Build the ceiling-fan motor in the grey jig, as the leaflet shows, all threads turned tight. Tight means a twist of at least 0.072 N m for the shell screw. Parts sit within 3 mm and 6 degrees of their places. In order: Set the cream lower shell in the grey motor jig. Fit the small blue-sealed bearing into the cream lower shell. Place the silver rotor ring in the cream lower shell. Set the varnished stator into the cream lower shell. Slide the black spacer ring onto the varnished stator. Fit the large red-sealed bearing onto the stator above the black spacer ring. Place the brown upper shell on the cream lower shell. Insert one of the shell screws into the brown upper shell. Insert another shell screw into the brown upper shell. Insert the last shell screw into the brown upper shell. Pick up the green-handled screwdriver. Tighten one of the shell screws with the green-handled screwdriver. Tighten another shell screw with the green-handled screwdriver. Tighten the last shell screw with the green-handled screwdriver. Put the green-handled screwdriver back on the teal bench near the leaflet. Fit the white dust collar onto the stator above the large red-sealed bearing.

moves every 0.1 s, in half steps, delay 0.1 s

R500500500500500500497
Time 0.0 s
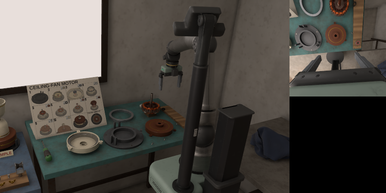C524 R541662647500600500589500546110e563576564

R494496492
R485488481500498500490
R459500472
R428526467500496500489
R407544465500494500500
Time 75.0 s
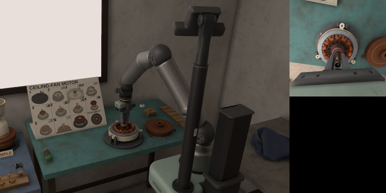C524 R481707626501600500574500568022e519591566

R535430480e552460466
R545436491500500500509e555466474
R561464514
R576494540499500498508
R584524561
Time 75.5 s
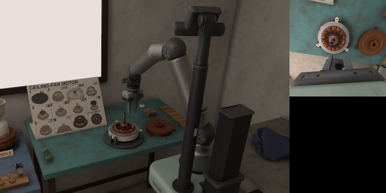C524 R492690623500600501574500568031e532582559

R581542568500500500509
R581550571
R581548571500500500509
R579548572
R577546568500500500505e497532566
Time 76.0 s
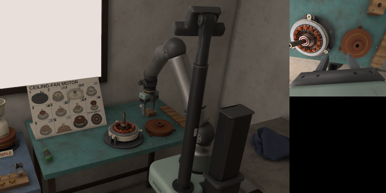C524 R515700641500600500574500568058e533586573

R568542560
R554536550
R534532532
R519526516
R508516504
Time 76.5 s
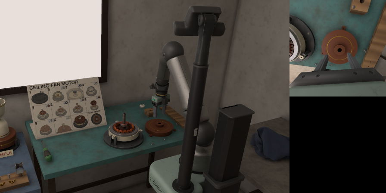C524 R531711656500600499574500568063e533594588

hold
hold
hold
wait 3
R500516500
R501530502
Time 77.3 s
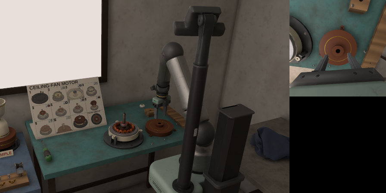C524 R532713657500600500574500568063e533594589

R501542502
R501544502
R500542500
R498534501
R500524500
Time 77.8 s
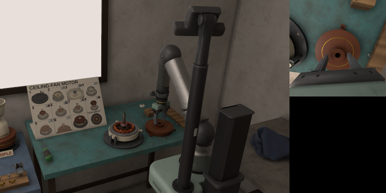C524 R533724657500600500574500568063e532599595

R500516500
hold
hold
R500500500500500500460
R500500500500500500460
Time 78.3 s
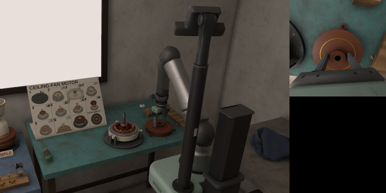C524 R533728657500600500574500568063e531601597

R500500500500500500460
R500500500500500500490
R500500500500500500490
R500500500500500500490
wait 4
R502482492
R502462482
R499440474
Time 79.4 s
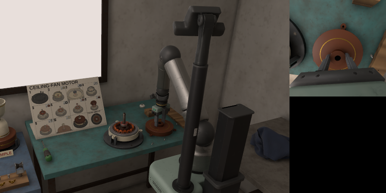C524 R533725656500600500574500568048e532600596

R493426469
R477416467e505454433
R460414467
R448418470
R442422472
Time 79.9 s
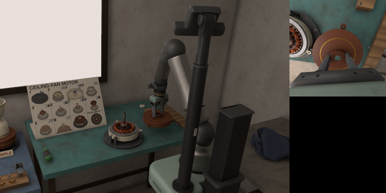C524 R527705647500600500574500568048e534589580

R439424475
R435424472
R432430472501498502500
R428436470
R421446467
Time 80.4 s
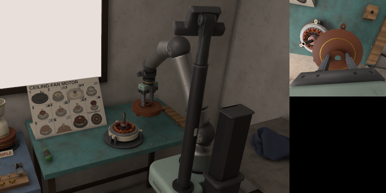C524 R509685640500600500573500568048e536582566

R416456463
R413468463
R414482464500498500500e467510484
R425516469
R442546477
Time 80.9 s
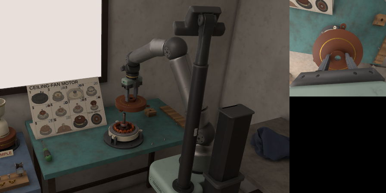C524 R486677630500600500573500569048e532582560

R469564487
R489568495
R499558498
R503540501
R503518501
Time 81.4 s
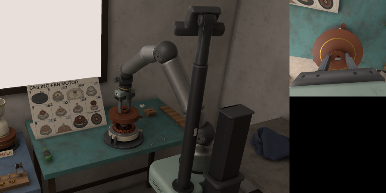C524 R480693627500600500573500569048e523587563

hold
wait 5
R499500498
R499504498498500501500
R500508500497500499500
R501510502
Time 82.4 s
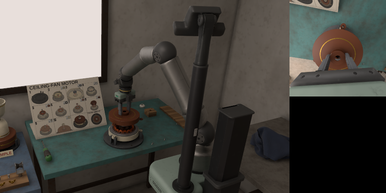C524 R480695627500600500573500569048e522588564

R500508500
R502508499
R502508499
R500508500
R500506500
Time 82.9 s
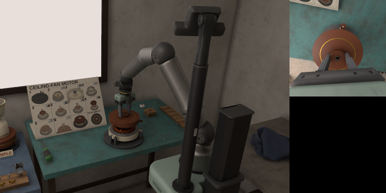C524 R480699627500600499573501569048e521589565

hold
hold
hold
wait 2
R500512500
R501526502
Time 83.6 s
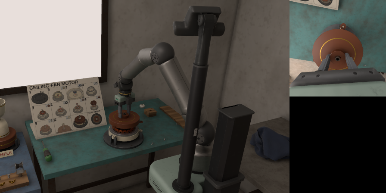C524 R480700627500600499573501569048e520590565

R501536502
R500536500
R500530500
R500520500
R500512500
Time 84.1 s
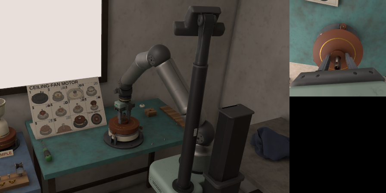C524 R480709628500600499573500569048e517593568

R500512500
R502512499
R502510499
hold
hold
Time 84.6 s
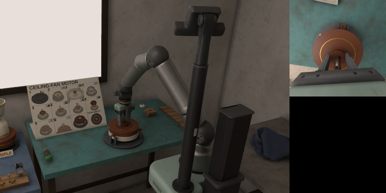C524 R480713628500600499573500569048e515594569

hold
R500502500500498500514
hold
hold
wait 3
R507480493
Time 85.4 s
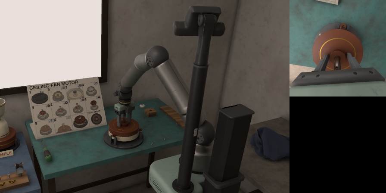C524 R480713628500600500572500569062e515595570

R516456484
R523436477
R529426475500502500500
R541426481500510500500e553460461
R556436493499520498493e550466467
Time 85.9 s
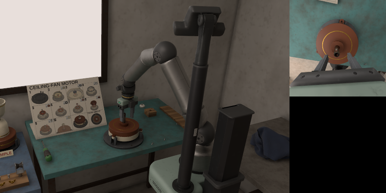C524 R485700623500600500572500569062e524587563

R574470522499538498500e536482492
R589506548500556500489e514498517
R593530564500566500500e496510532
R595540570500568500495e483520546
R596544572500568500500
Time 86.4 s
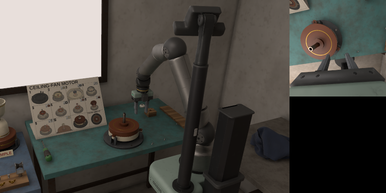C524 R505695631500600500594500534050e531583563

R595546573500568500494
R595546573502570499500
R595544573502570499495
R595544570500568500500
R595544570500568500495
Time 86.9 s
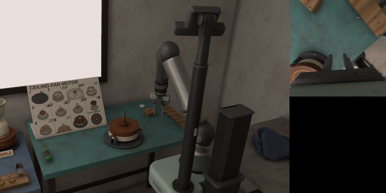C524 R532707651500600500595500469034e527592580

R592544570500566500500
R588542568502564499496e504560575
R577536558502556499500e506558564
R562530547502544499500
R542528532500530500500
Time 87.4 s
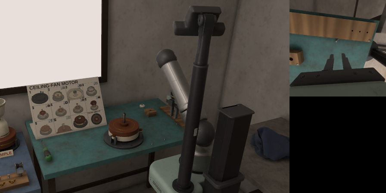C524 R556719669500600499560500420025e528607601

R523528518500516500500
R509518506502506499500
hold
hold
R500500500500500500500
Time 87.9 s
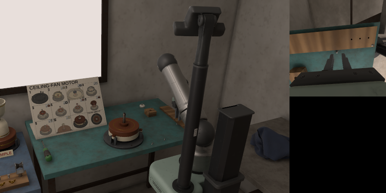C524 R562724674500600500547500412025e530613607

hold
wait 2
R500486493500490500497
R500476486500474500490
R501482487500446500500
R502496492500420500494
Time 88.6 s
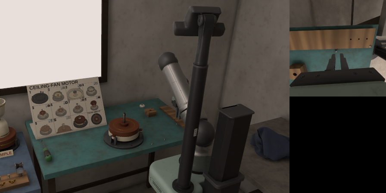C524 R562722672500600500555500416015e531610605

R503500493500406500500
R500498493500404500492e530480498
R500500493500408500500
R501502494500418500500
R502510496500442500500
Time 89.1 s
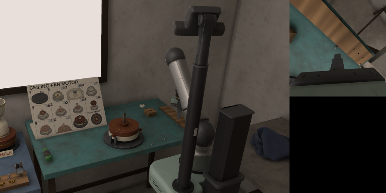C524 R563721670500600500599500485000e540604604

R501516497500468500500
R499514498498488501500
hold
R500500500500500500500
hold
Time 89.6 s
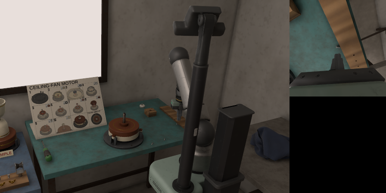C524 R563724669500600500599501514000e543604606

hold
hold
hold
R501518502
R503536501
R503538501
